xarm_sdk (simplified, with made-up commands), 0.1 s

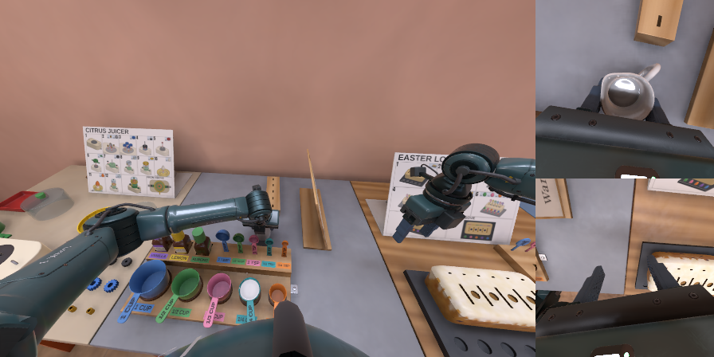R 417 -328 185, -1 0 -100, 30 -95 0, 71. L 510 64 44, 38 1 -92, 1 -100 -1, 55. Base. Head 5 38. Camera 116 8 569, 79 7 -61, 9 -100 0
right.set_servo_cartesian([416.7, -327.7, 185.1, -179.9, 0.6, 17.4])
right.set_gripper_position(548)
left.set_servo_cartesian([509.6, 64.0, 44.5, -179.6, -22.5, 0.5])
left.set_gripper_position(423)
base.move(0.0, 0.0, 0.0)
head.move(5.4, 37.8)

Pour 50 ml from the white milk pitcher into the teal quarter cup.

right.set_servo_cartesian([416.6, -327.8, 185.2, -179.9, 0.6, 17.4])
left.set_servo_cartesian([509.6, 64.1, 44.5, -179.6, -22.5, 0.5])
left.set_gripper_position(585)
base.move(0.1, 0.0, 0.0)
